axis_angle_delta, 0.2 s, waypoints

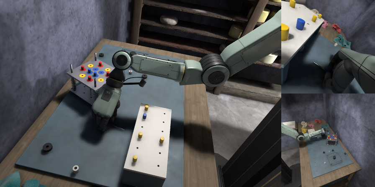R 686 200 891, 0 0 -100, 25 97 0, 0, tips 22 42 129, 24 69 131, 8 53 89, -14 48 79. Base. Camera 547 664 1493, 5 -75 -66, -98 -17 12

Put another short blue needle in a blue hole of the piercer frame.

position: 0.0 0.0 0.1; gripper: 0.0; thumb: 0.1 0.1 -0.2; index: 0.1 -0.4 -0.2; middle: 0.0 0.0 -0.3; ring: 0.0 0.1 -0.4
base: 0.0 0.0 0.0
